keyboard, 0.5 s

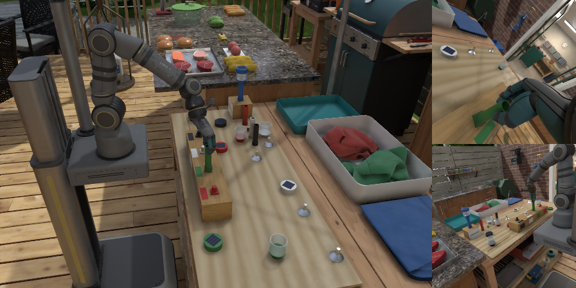R -23 688 1014, 3 100 -1, 43 -2 -90, 16, tips 12 23 104, 20 51 105, 5 53 105. Base. Camera 872, 0 55 84, 100 0 0

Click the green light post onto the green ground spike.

> d18 r39 w26 q3 z15 thumb 0 -11 1 index 0 13 1 middle 0 10 1
